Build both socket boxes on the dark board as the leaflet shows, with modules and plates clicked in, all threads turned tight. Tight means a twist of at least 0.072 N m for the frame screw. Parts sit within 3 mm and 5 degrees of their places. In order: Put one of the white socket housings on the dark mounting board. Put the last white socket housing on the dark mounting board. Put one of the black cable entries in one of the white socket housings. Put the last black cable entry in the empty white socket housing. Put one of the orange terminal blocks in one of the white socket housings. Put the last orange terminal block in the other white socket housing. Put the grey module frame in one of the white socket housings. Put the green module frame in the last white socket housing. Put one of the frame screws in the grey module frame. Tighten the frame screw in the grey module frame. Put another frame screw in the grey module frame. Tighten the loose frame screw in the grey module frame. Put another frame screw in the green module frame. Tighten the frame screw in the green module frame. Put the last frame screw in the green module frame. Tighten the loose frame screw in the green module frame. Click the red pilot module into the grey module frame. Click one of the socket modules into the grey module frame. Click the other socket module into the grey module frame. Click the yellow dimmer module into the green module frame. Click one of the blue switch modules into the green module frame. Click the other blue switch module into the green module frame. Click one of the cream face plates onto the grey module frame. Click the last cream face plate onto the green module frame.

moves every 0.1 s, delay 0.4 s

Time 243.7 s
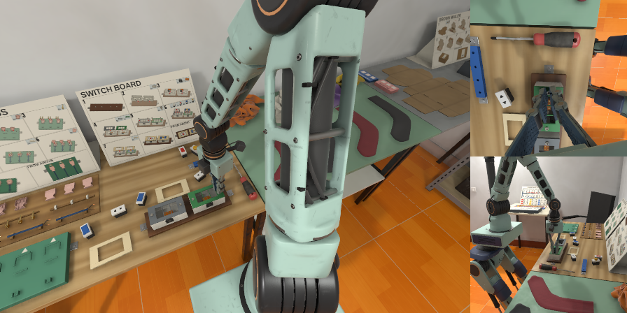C549 R487655346500600500557500418007e518512310

R500500500500560500500
R500500500500560500500
R500500500500559500500
R500500500500560500500
R500500500500560500500
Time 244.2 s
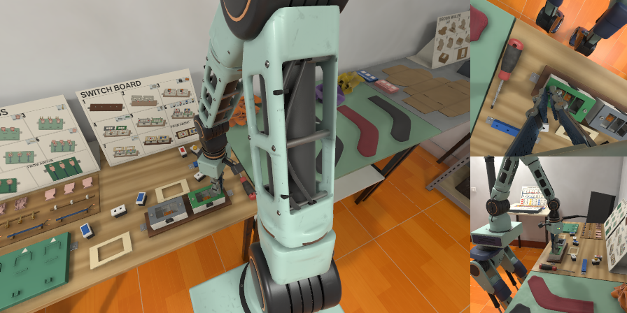C549 R487655346500600500441500419007e509510306

R500500500500559500500
R500500500500559500500
R500500500500559500500
R500500500500560500500
R500500500500559500500
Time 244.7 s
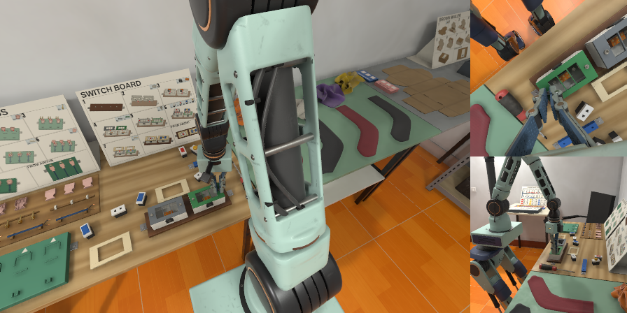C549 R487655346500600500400500507007e503510303

R500500500500559500500
R500500500500560500500
R500500500500560499500
R500500500500560499500
R500500500500560500500
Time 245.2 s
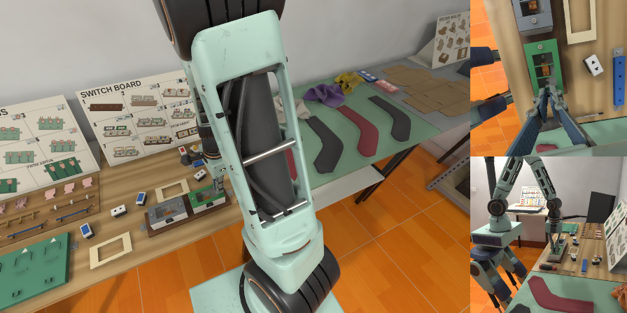C549 R487655346500600500473500596007e494511299

R500500500500559500500
R500500500500559500500
R500500500500559500500
R501500500500556500500e475510490
R501500500500535500500
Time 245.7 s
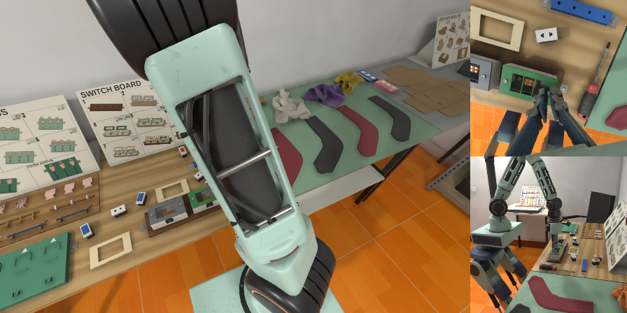C549 R487655346500600500567500574007e487513296

hold
R500500500
hold
hold
R500500500500500500510
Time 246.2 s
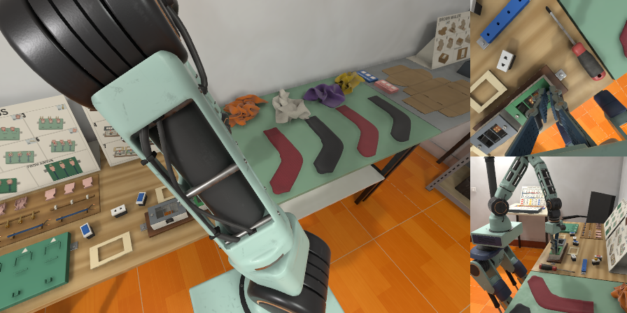C549 R487655346500600500600500496007e477517292

R500500500500500500508
hold
hold
R500500500500493500500
R500499500500470500500
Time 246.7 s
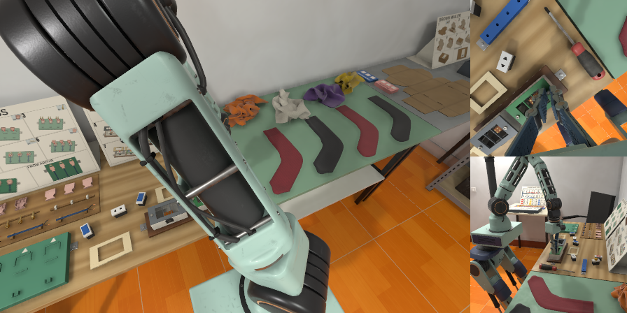C549 R487655346500600500600500497014e476517292

R500499500500450500500
R500499500500441500500
R500499500500440500500
R500500500500441500500
R500500500500441500500
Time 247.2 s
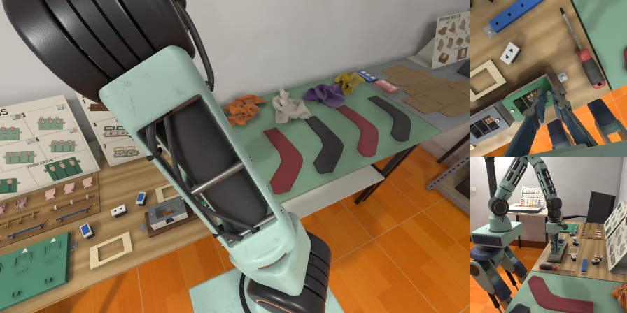C549 R487655346500600500597500526015e478516293

R500500500500440500500
R500499500500440500500
R500500500500440500500
R500500500500441500500
R500500500500441500500
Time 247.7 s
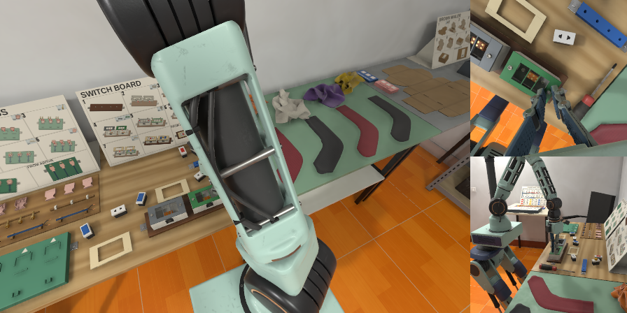C549 R487655346500600500519500598015e489512297

R500500500500440500500
R500500500499440500500
R500500500499440500500
R500500500500441500500
R500500500500440500500
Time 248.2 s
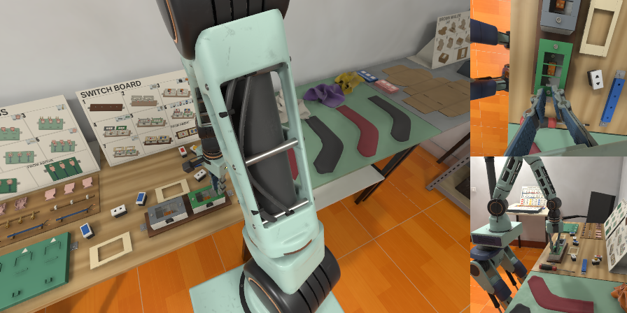C549 R487655346501600500414500551015e498510301

R501500500500440500500
R500500500500441500500
R500500500500441500500
R500500500499441500500
R500500500499440500500
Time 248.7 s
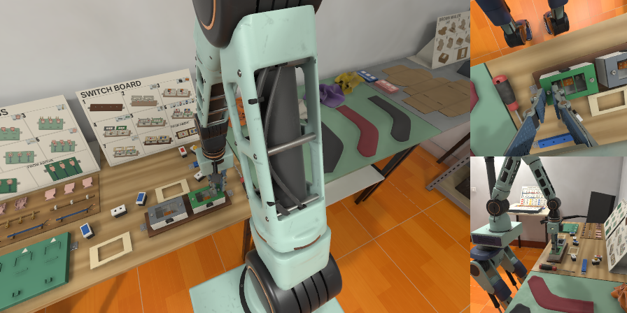C549 R487655346501600500412501453015e504510303

R500500500500440500500
R500500500500440501500
R500500500500441500500
R500500500500441500500
R500500500500440500500
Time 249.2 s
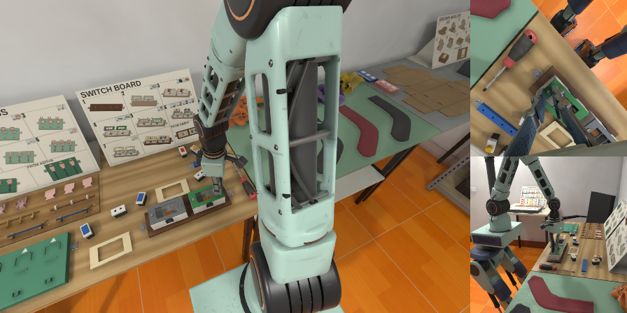C549 R487655346501600500504500400015e511511307

R500500500500440500500
R500501500500441500500
R500501500500440500500
R500501500500440500500
R500501499500440500500
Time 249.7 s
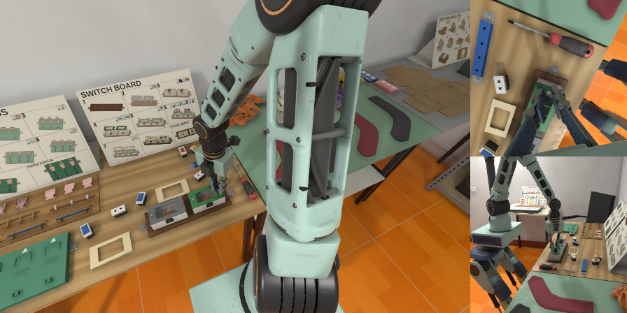C549 R487655346501600500591499459015e519512310

R500501500499449500500e525510512
R500500500499471500500
hold
hold
hold
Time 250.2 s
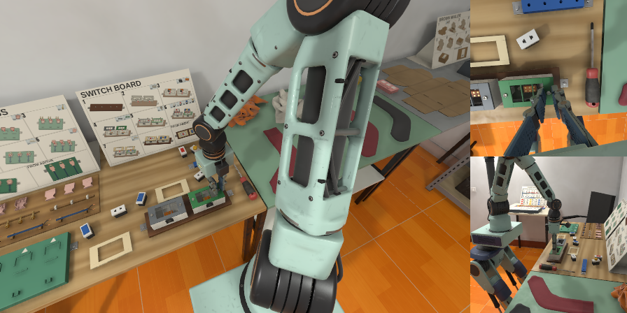C549 R487655346501600500577499564015e529515315

R500500500500500501485
R500500500
hold
hold
hold
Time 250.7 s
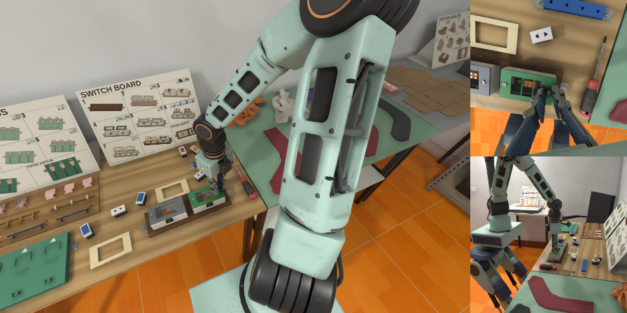C549 R487655346500600500565500576015e534517317

hold
R500500500500507500500
R500500500500530500500
R500500500500551499500
R500500500500559499500
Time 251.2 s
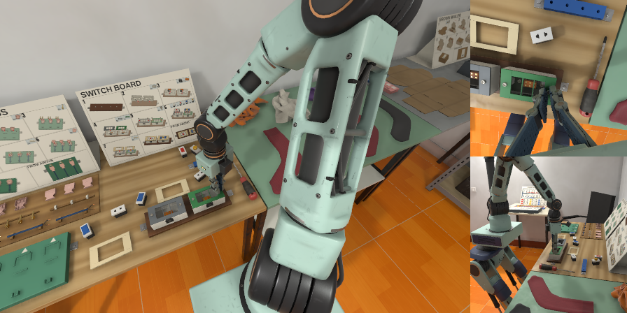C549 R487655346500600500565500576007e534517317

R500500500500559500500
R500500500500560500500
R500500500500559499500
R500500500500560499500
R500500500500560500500
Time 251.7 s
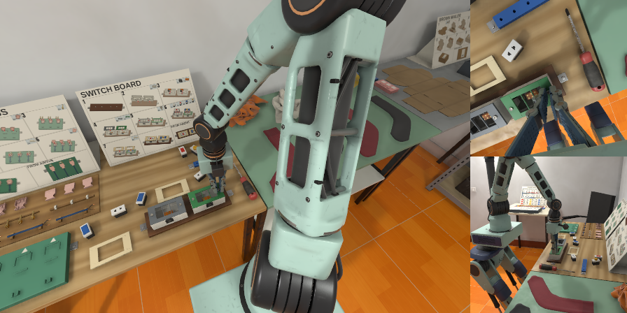C549 R487655346500600500599500511007e527514314

R500500500500559500500
R500500500500559500500
R500500500500560500500
R501500500500559500500
R500500500500560500500
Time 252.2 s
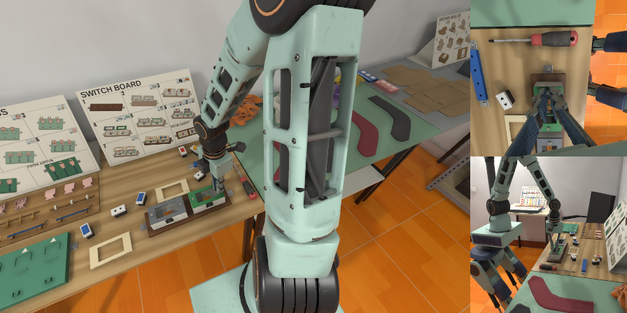C549 R487655346500600500544500410007e516511309

R500500500500559500500
R500500500500559500500
R500500500500560500500
R500500500500560500500
R500500500500559500500
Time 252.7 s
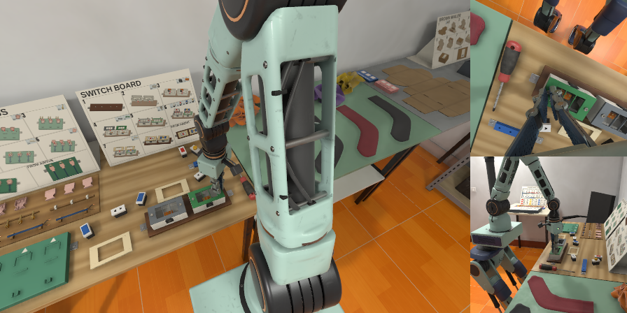C549 R487655346500600500447500415007e510510306

R500500500500559500500
R500500500500560500500
R500500500500559500500
R500500500500559500500
R500500500500560500500
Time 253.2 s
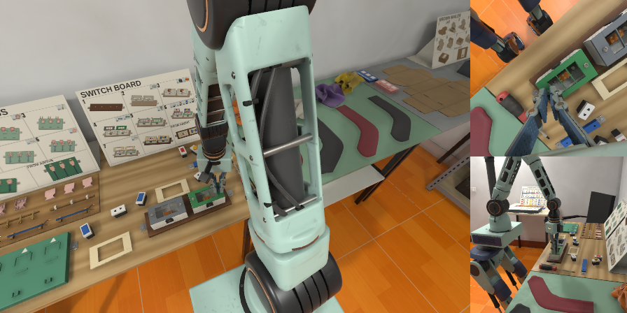C549 R487655346500600500401500511007e503510303

R500500500500559500500
R500500500500559500500
R500500500500560500500
R500500500500560500500
R500500500500559499500
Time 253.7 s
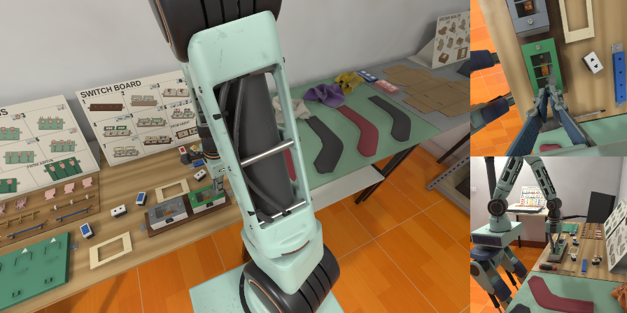C549 R487655346500600499477501597007e494511299

R500500500500559499500
R500500500500559500500
R500500500500560500500
R500500500500553500500e473510490
R500500500500530500500
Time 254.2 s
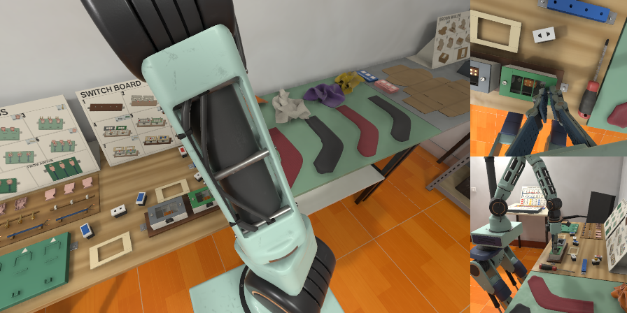C549 R487655346500600500577500563007e485514295

hold
R501500500500501500500
R500500500
hold
R500500500500500500510
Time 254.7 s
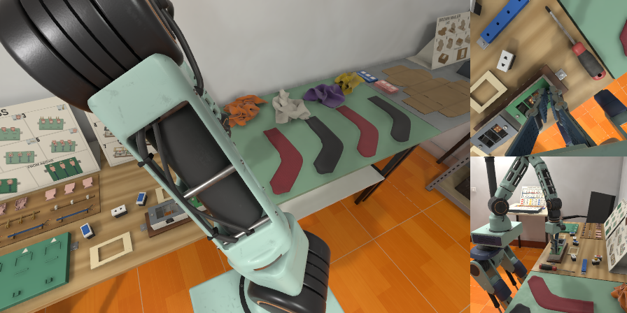C549 R487656346500600500600500497007e476517292

R500500500500500500508
hold
hold
R500500500500492500500
R500500500500471500500
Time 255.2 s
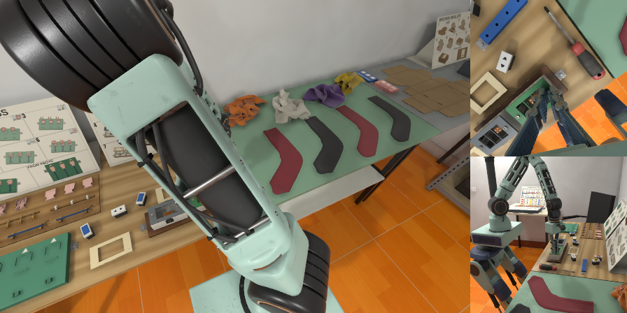C549 R487656346500600500600500496011e476517292

R500499500500452500500
R500499500500444500500
R500500500500442500500
R500500500500441500500
R500500501501442500500
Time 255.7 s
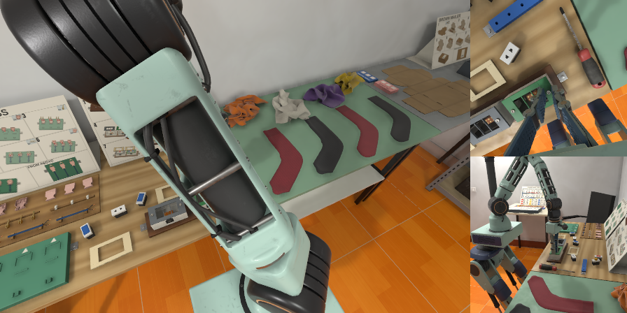C549 R487656346500600500597500525015e478516293

R500499500500443500500
R500500500500443500500
R500500500500442500500
R500500499500442500500
R500500500500443500500
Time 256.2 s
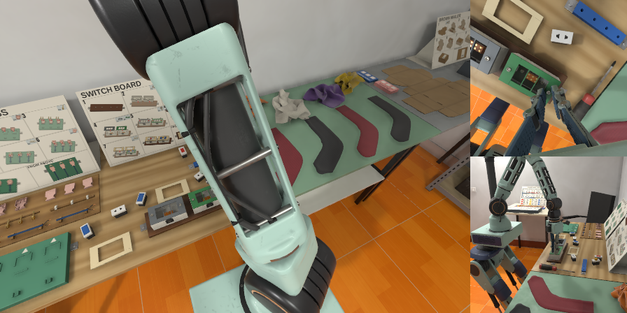C549 R487655346501600500513500599015e489512297

R500500500499442500500
R500500500499442500500
R500500500500443500500
R500500500500443500500
R500500500500443500500
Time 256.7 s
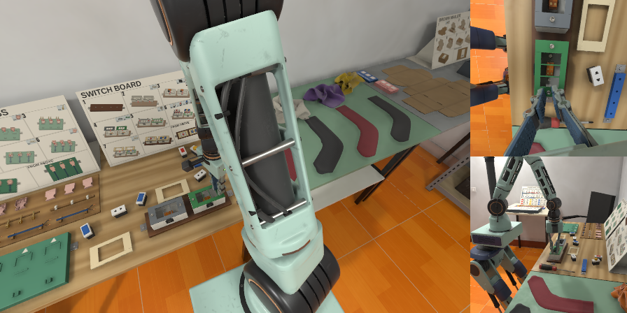C549 R487656346501600500425500566015e496511300

R500500500500442500500
R500500500500443500500
R500500500499443500500
R500500500499443500500
R500500500500442500500
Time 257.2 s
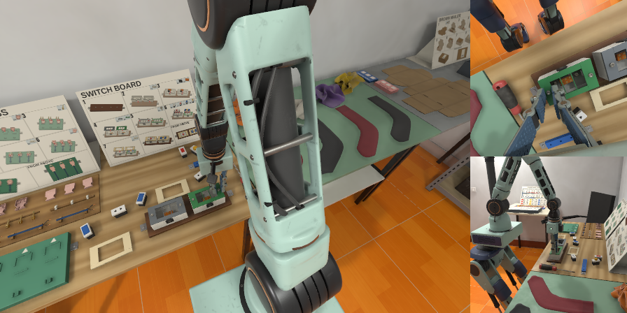C549 R487656346501600500407501464015e503510303

R500500500500442500500
R500500500500442500500
R500501501500442500500
R501501500500442500500
R500500500500450500500
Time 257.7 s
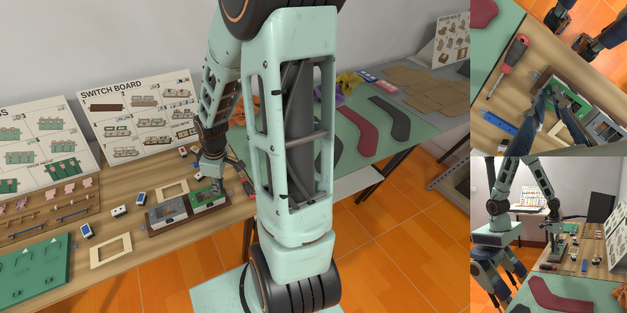C549 R487656346501600500487500401015e510511306

R500500500500472500500
R500500500500491500500
hold
hold
R500500500500500500484
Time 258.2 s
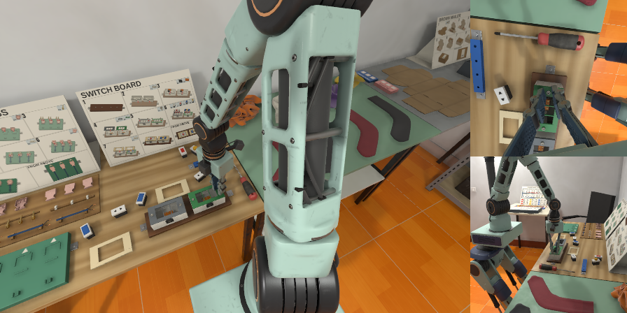C549 R487656346501600500577500436015e518512310

hold
hold
hold
hold
hold
R500500500500507501500
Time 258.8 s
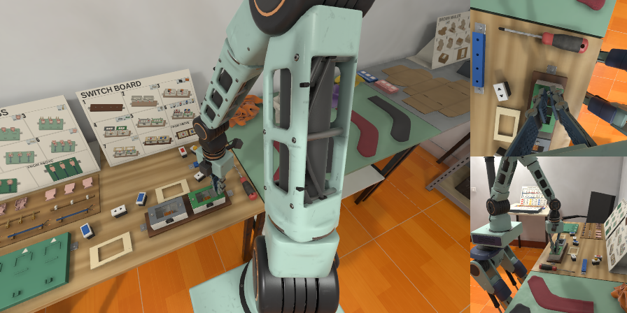C549 R487656346501600500578500437008e518512310

R500500500500529501500
R500500500500549500500
R500500500500557500500
R500500500500557500500
R500500500500558500500
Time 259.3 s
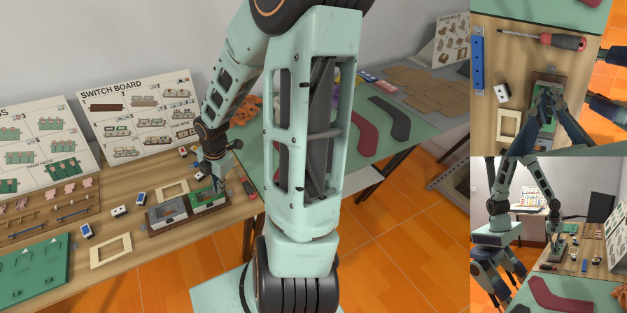C549 R487656346500600500572500430007e518512310

R500500500500558500500
R500500500500557500500
R500500500500558500500
R500500500500558500500
R500500500500557500500
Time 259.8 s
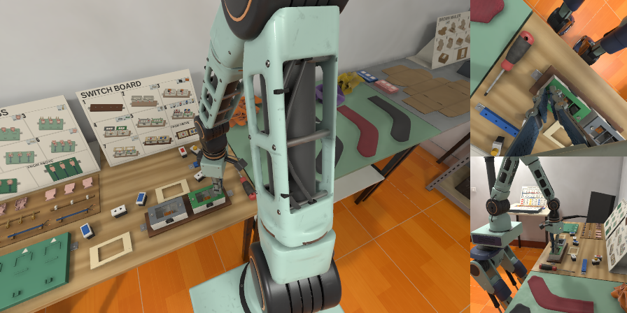C549 R487656346500600500474500403007e511511307

R500500500500557500500
R500500500500558500500
R500500500500557500500
R500500500500557500500
R500500500500558500500
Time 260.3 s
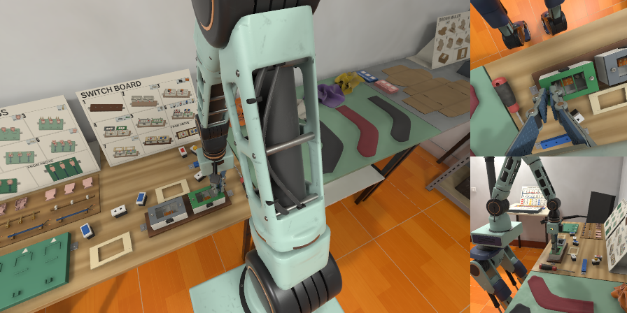C549 R487656346500600500402500478007e504510304

R500500500500557500500
R500500500500558500500
R500500500500557500500
R500500500500558500500
R500500500500558500500
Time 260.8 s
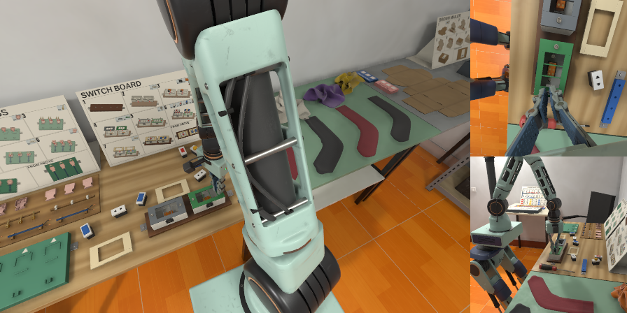C549 R487656346500600500435500576007e497511301

R500500500500558500500
R500500500500558500500
R500500501500558499500
R501500500500559499500
R501500500500558500500
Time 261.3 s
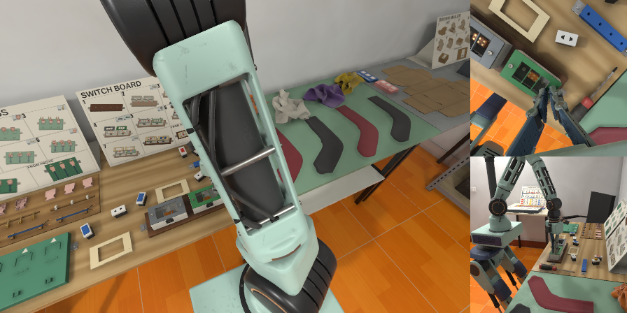C549 R487656346500600500546500589007e487513297

R500500500500551500500e475512490
R500500501500529499500
R500500501500509499500
hold
hold
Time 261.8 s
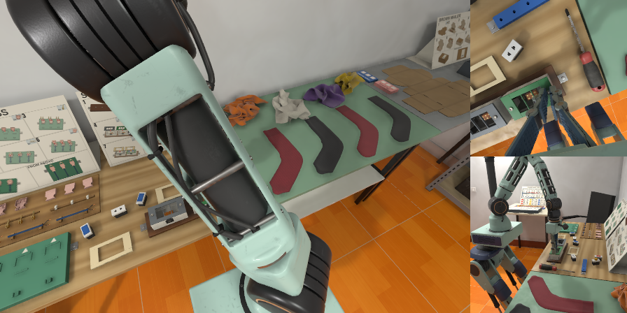C549 R487656346499600500599501512007e478516293

R500500500500500500510
R500500500500500500508
hold
hold
R500498500
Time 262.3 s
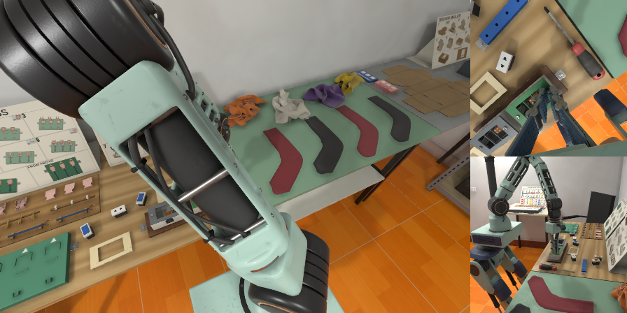C549 R487656346500600500600500496008e474518291

R500490500e497499489
R498484502500497500500e495499485
R492486509500489500500e497500492
R485491519500479500540e498502505
R477496531500466500500e496507516
R469498539500455500500
